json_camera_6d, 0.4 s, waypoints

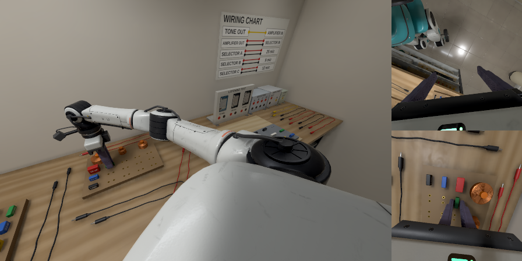R -389 148 588, 0 82 57, -49 -50 71, 21. L -324 344 -125, 0 82 57, -43 51 -74, 128. Base. Head -64 35. Camera 1353, 0 -82 -57
{"right": {"position": [-0.389, 0.148, 0.588], "rotation": [-0.870, 0.283, -0.404, -0.494, -0.496, 0.715], "gripper": 0.021}, "left": {"position": [-0.324, 0.344, -0.125], "rotation": [0.900, 0.248, -0.357, -0.435, 0.514, -0.740], "gripper": 0.128}, "base": [0.000, 0.000, 0.000], "head": [-1.121, 0.607]}

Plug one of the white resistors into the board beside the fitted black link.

{"right": {"position": [-0.360, 0.110, 0.569], "rotation": [-0.869, 0.283, -0.405, -0.494, -0.496, 0.714], "gripper": 0.026}, "left": {"position": [-0.324, 0.344, -0.125], "rotation": [0.900, 0.248, -0.357, -0.435, 0.514, -0.740], "gripper": 0.128}, "base": [0.000, 0.000, 0.000], "head": [-1.119, 0.607]}
